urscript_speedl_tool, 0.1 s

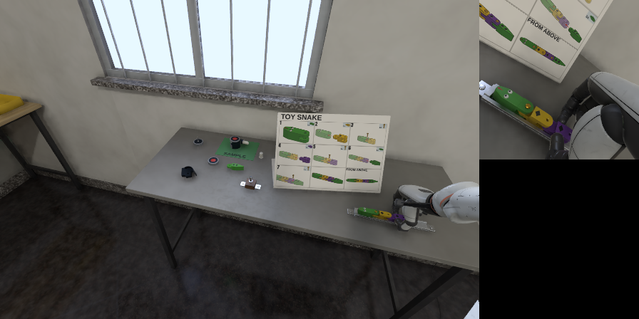R 549 667 492, 3 100 3, 29 -4 96, 6, tips 24 46 154, 25 83 157, 9 64 89, -15 60 80, -31 59 73. Base. Camera 678, 0 63 78, 100 0 0

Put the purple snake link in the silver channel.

speedl(in_tool([0.024, 0.002, -0.001, 0.00, 0.00, 0.00]), a=5)
rq_move(255)
set_thumb([0.000, 0.000, 0.000])
set_index([0.000, 0.000, 0.000])
set_middle([0.000, 0.000, 0.000])
set_ring([0.000, 0.000, 0.000])
set_little([0.000, 0.000, 0.000])
set_base([0.000, 0.000, 0.00])
